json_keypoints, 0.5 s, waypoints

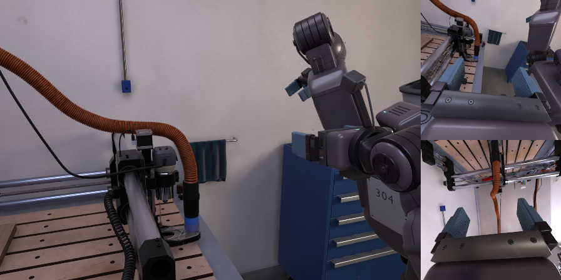R 161 -518 549, 80 -11 -59, 9 99 -7, 94. L 500 98 543, -4 -99 -10, -100 4 4, 94. Camera 867 564 685, -31 -92 -24, -95 32 -1
{"right": {"points": [64.8, -504.6, 619.2, 156.2, -574.2, 552.5, 165.9, -460.9, 545.0]}, "left": {"points": [505.3, 217.6, 555.2, 443.4, 100.4, 544.8, 557.3, 96.2, 540.5]}}

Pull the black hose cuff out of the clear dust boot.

{"right": {"points": [166.2, -483.2, 619.6, 203.1, -599.2, 566.5, 240.2, -506.4, 511.8]}, "left": {"points": [505.4, 217.9, 555.1, 443.5, 100.8, 544.8, 557.4, 96.5, 540.5]}}
